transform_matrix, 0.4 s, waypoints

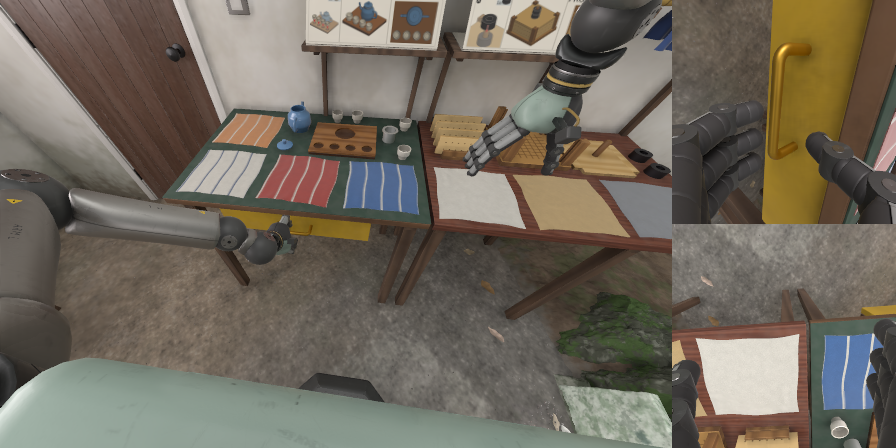R 571 -286 1070, 0 0 -100, 0 100 0, 126, tips 0 -75 145, 23 74 147, 0 74 147, -23 74 147. L 580 225 738, 71 0 -70, 70 1 71, 32, tips 0 26 145, 23 -24 147, 0 -24 147, -23 -24 147. Base. Camera 130 10 1379, 62 8 -78, 13 -99 0
right matrix: -1.000 0.000 0.000 0.571 0.000 1.000 0.002 -0.286 0.000 0.002 -1.000 1.070; gripper: 0.126; thumb: 0.000 -0.075 0.145; index: 0.023 0.074 0.147; middle: 0.000 0.074 0.147; ring: -0.023 0.074 0.147
left matrix: -0.008 0.702 0.712 0.580 1.000 0.007 0.005 0.225 -0.001 0.712 -0.702 0.738; gripper: 0.032; thumb: 0.000 0.026 0.145; index: 0.023 -0.024 0.147; middle: 0.000 -0.024 0.147; ring: -0.023 -0.024 0.147
base: 0.000 0.000 0.000

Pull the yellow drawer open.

right matrix: -1.000 0.000 0.000 0.571 0.000 1.000 0.001 -0.286 0.000 0.001 -1.000 1.070
left matrix: -0.008 0.709 0.705 0.617 1.000 0.007 0.004 0.226 -0.002 0.705 -0.709 0.693; gripper: 0.033
